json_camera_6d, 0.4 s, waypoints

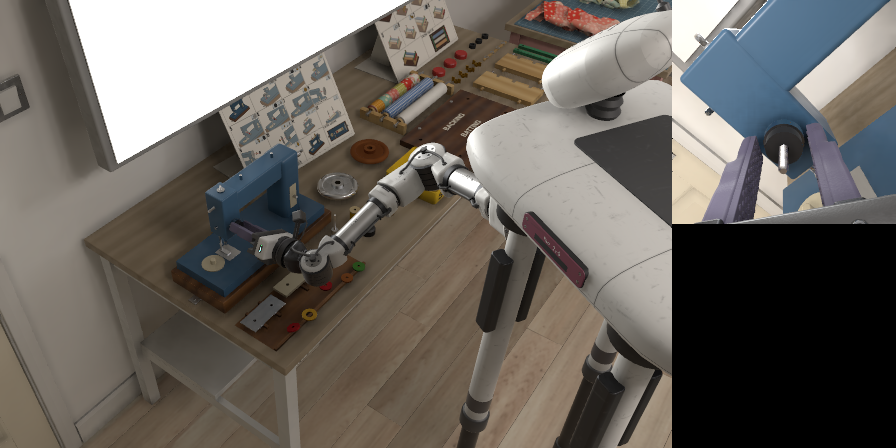R -221 7 1634, -80 -40 45, 52 -8 85, 34. Base. Camera 1266, 0 -75 -66
{"arm": {"position": [-0.221, 0.007, 1.634], "rotation": [0.299, -0.914, -0.275, 0.523, -0.084, 0.848], "gripper": 0.034}, "base": [0.000, 0.000, 0.000]}

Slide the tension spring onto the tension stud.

{"arm": {"position": [-0.218, 0.009, 1.632], "rotation": [0.299, -0.914, -0.274, 0.523, -0.083, 0.848], "gripper": 0.034}, "base": [0.000, 0.000, 0.000]}
